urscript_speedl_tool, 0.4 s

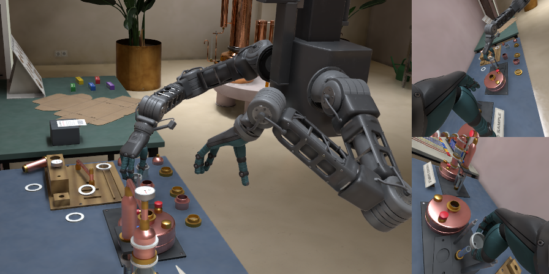R -190 701 1511, -1 100 0, -51 0 -86, 35, tips 15 22 124, 24 72 125, 6 72 125, -11 43 55. L 71 518 1149, 0 100 0, 82 0 -58, 96, tips 15 12 123, 21 -106 124, 4 -106 125, -13 -107 122. Base. Camera 851, 2 35 94, 100 -5 0

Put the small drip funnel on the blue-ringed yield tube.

speedl(in_tool([-0.001, -0.003, 0.047, 0.00, 0.00, 0.00]), a=5) # right
rq_move(202) # right
set_thumb([0.000, 0.000, 0.000]) # right
set_index([0.000, 0.000, 0.000]) # right
set_middle([0.000, 0.000, 0.000]) # right
set_ring([0.000, 0.000, 0.000]) # right
speedl(in_tool([0.000, 0.000, 0.000, 0.00, 0.00, 0.00]), a=5) # left
rq_move(0) # left
set_thumb([0.000, 0.000, 0.000]) # left
set_index([0.000, 0.000, 0.000]) # left
set_middle([0.000, 0.000, 0.000]) # left
set_ring([0.000, 0.000, 0.000]) # left
set_base([0.000, 0.000, 0.000])
